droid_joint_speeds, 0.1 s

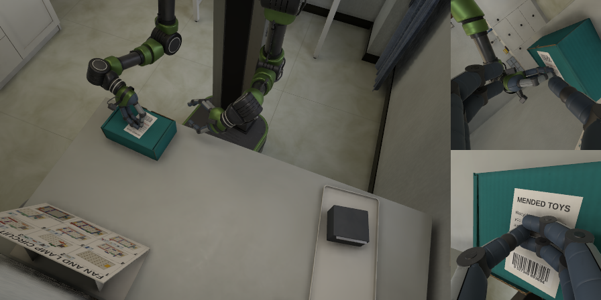R joints 7 3 106 74 -102 85, 503 -88 874, 23 54 -81, 28 -84 -47, 0, tips 0 -4 144, 12 5 146, -12 -1 143. L joints 12 -14 132 39 -94 -114, 390 85 948, 2 -94 -34, 64 27 -71, 50, tips 0 34 145, 12 -33 147, -12 -32 147. Torso joints 577. Base. Camera 929 520 1904, -43 -23 -87, -53 85 4

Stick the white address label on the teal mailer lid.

[-0.15, 0.14, -0.17, -0.04, 0.14, 0.01, 1.00, 0.000, 0.000, 0.000, 0.000, 0.000, 0.000, 0.000, 0.000, 0.000, 0.00, 0.00, 0.00, 0.00, 0.00, 0.00, 0.60, 0.000, 0.000, 0.000, 0.000, 0.000, 0.000, 0.000, 0.000, 0.000, 0.000, 0.000, 0.000, 0.00]
